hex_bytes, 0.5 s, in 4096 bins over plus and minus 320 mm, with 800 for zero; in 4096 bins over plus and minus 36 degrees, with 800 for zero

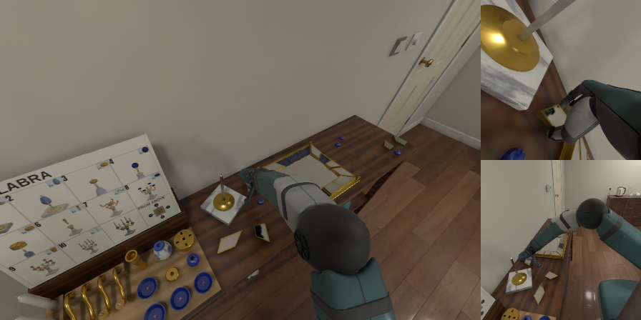R 48 692 526, 30 92 25, -64 0 76, 27, tips 14 18 124, 15 74 125, 7 45 63. Base. Head 57 46. Camera 1514, 0 72 70, 100 0 0

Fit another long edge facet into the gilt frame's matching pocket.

8176777098418858A6E1B800800800800800800800800800800800800800800
